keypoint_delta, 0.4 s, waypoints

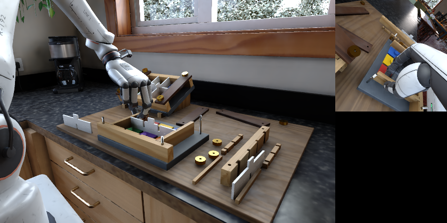R -109 260 735, 3 100 -5, 78 -6 -62, 6, tips 21 53 177, 33 80 178, 10 80 178, -14 60 80, -31 60 72. Base. Camera 334, -1 33 94, 100 3 0

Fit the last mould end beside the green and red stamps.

R500500500496500504504499497t500497500i500503500m500503500r500500500l501500500 B500500500
